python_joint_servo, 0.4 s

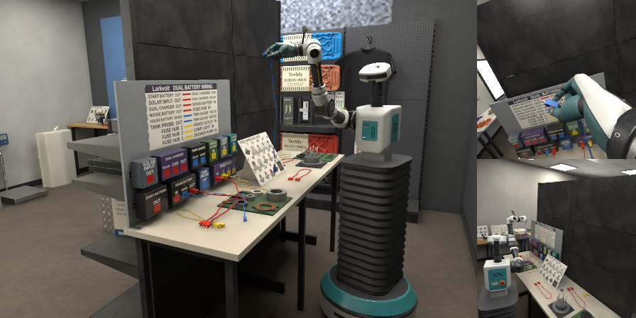R joints 104 -8 57 -61 -87 76, 587 -304 1577, 85 -33 -42, -16 -91 38, 3, tips 16 34 124, 16 58 125, 7 45 62, -10 43 55, -22 42 51. Torso joints 335. Base. Camera 1939 832 1453, -69 -69 -21, -70 71 -2
arm.servo_j([1.814, -0.139, 0.986, -1.071, -1.516, 1.325])
arm.gripper.move(0.003)
arm.move_thumb(0.016, 0.034, 0.124)
arm.move_index(0.016, 0.058, 0.125)
arm.move_middle(0.007, 0.045, 0.062)
arm.move_ring(-0.010, 0.043, 0.055)
arm.move_little(-0.022, 0.042, 0.051)
torso.move(0.335)
base.move(0.000, 0.000, 0.000)

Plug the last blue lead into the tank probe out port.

arm.servo_j([1.814, -0.138, 0.985, -1.071, -1.515, 1.325])
arm.gripper.move(0.000)
arm.move_thumb(0.017, 0.044, 0.122)
arm.move_index(0.017, 0.048, 0.122)
arm.move_ring(-0.011, 0.043, 0.056)
arm.move_little(-0.021, 0.042, 0.051)
base.move(0.059, 0.043, -0.062)
